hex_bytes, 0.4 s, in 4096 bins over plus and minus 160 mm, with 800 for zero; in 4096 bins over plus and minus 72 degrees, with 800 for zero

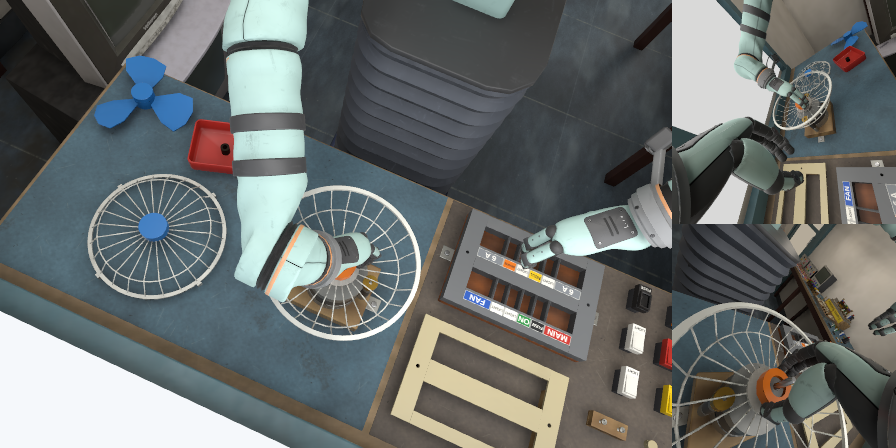R 76 620 185, 0 100 0, 93 0 36, 40, tips 13 13 105, 20 66 106, 5 65 106. L 310 504 173, 0 100 0, 96 0 26, 22, tips 12 -22 105, 20 -57 106, 5 -57 105. Base. Camera 756, 10 93 37, 99 -11 0

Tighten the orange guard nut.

8117ED80A80880C8D2BA480A88E7E88017B07F68047B87E98057FE7FE800800800B99800800800800800800800800800800800800
